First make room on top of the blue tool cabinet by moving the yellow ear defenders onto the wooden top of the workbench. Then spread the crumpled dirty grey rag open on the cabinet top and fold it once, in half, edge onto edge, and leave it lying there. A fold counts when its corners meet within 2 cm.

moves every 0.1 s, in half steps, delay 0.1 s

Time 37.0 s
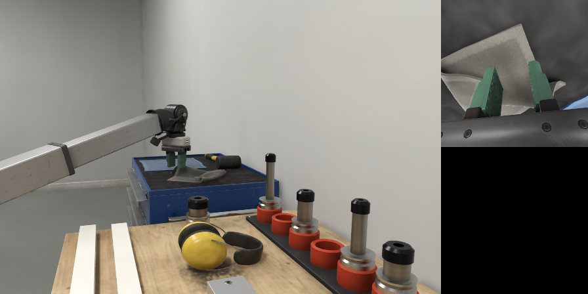C509 R456573579500600500408500540035e441529561

R470518479500466500500
R479528485500478500500
R490538491
R498538494501498502500
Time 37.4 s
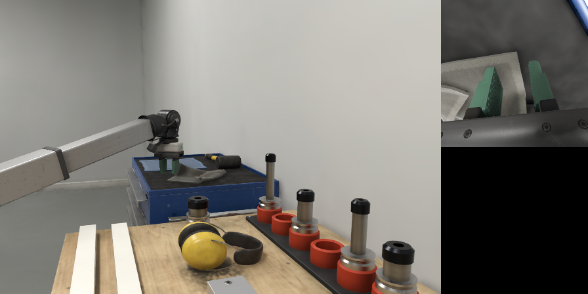C509 R452579576500600500404500527035e436535558

R499530498
R501516497
hold
hold
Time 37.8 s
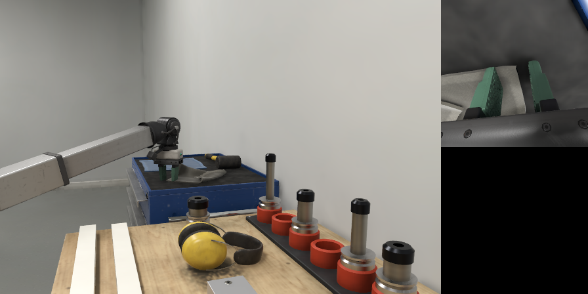C509 R452583576500600500404500527035e436539557

R501502497500500500488
R501502497500500500477
hold
R500502500500500500493
R500502500500500500494
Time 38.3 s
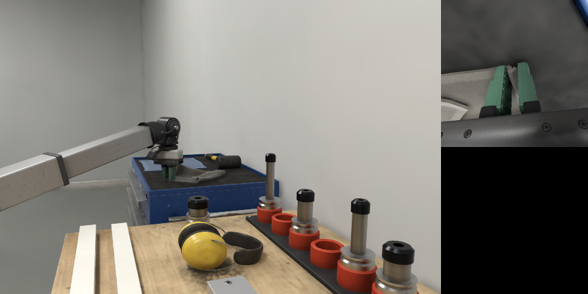C509 R452583576500600500404500527007e436539557

R499502498
hold
R501498497501500502500
R503484492501496502500
R506466483501492502490
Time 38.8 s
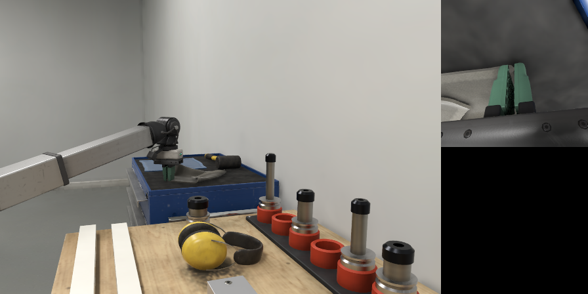C509 R452582576500600500403500526005e436538557

R511444468500488500500
R516436457499482498500
R517452450500476494500
R516480447500472489500
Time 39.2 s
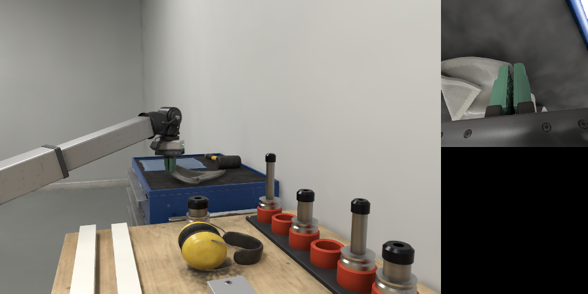C509 R455572568501600500401501514004e438528550

R515506445500472485500
R511518446500474483500
R507528452500478483500
R501534459500482483500
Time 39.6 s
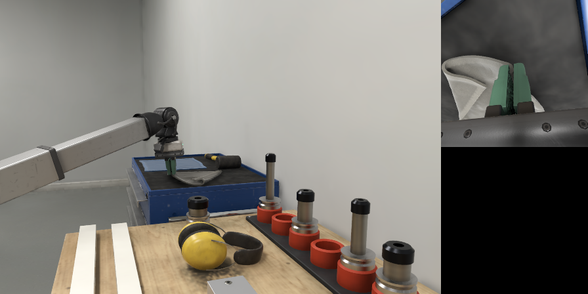C509 R457575558512599502401512495004e435532539

R500532466499486486500
R499526475499490487500
R501512487500494494500
hold
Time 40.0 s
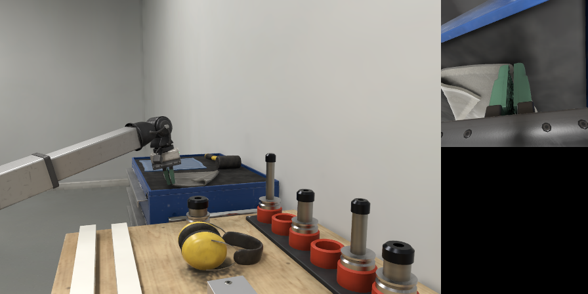C509 R457581553520598503403520488004e431538533

hold
hold
R499498498500500500520
hold
hold
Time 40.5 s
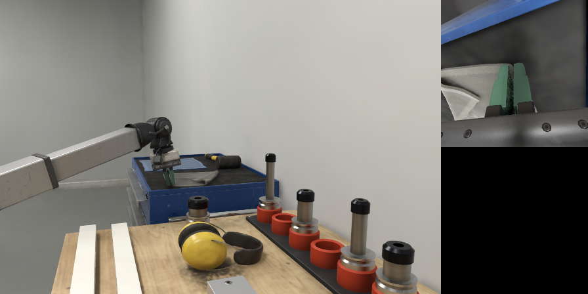C509 R457581553520598502403520488022e431538534

hold
R499492498
R492476501500500504500
R491458506500500511504
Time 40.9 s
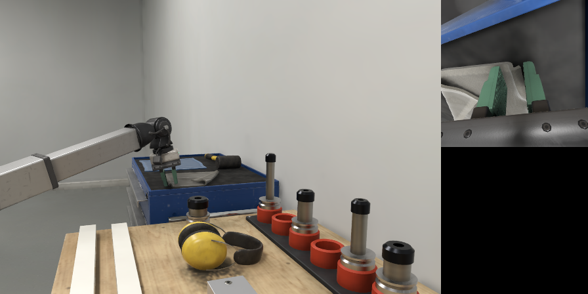C509 R457580553520598502403520488024e430537534

R523460525500502515500
R563472546499502520505
R589482562497502520500
R587490558497502520500
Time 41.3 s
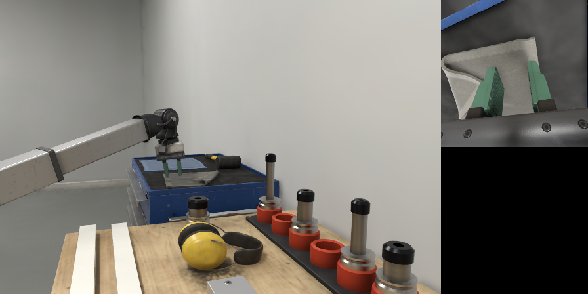C509 R464574560508600502401509489032e446530543

R563516540499502513500
R533540519500502506500
R510544505
R503534501
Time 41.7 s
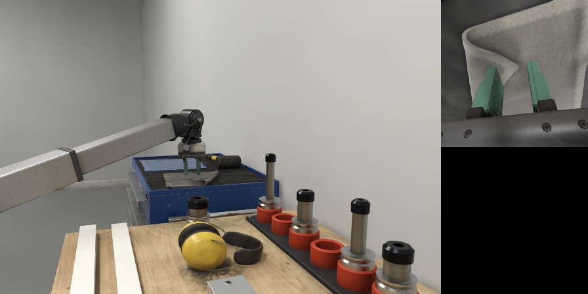C509 R475578568500600500401500490032e457535550

R499518498
hold
hold
hold
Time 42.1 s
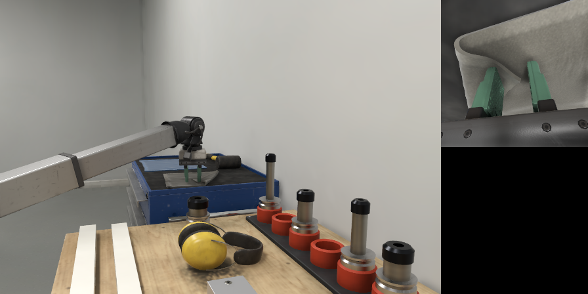C509 R475582568501600500401501490032e457537550

R501498497501500502490
hold
R501500497
hold
R499498498500500500490
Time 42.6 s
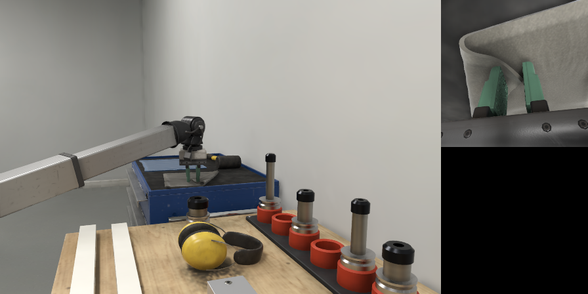C509 R475582568500600501401500490022e457538550

R500498500
R500498500500500500494
R502498499500500500494
R501498497
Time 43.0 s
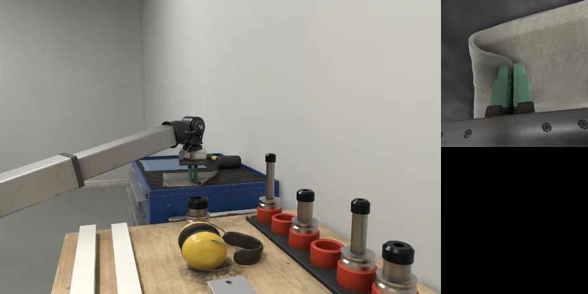C509 R475582568500600500401500490004e457537550

hold
R502496499
R510478498500504500500
R520456496500510500500
R535434495500518500500
